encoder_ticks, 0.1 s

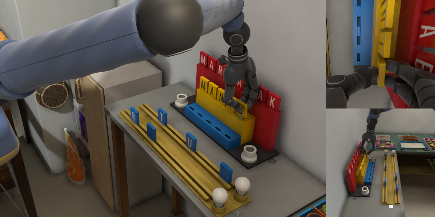R joints -30 119 24 104 -66 13 138, 722 -615 157, 20 -5 -98, 95 -24 21, 7, tips 0 -14 176, 15 15 178, -15 15 178. Torso joints 570. Camera -241 -1166 841, 61 57 -54, 68 -73 0
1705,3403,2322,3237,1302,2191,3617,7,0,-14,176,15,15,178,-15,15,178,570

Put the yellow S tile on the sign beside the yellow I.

1726,3367,2313,3278,1329,2109,3626,0,0,-6,173,15,9,175,-15,7,175,570
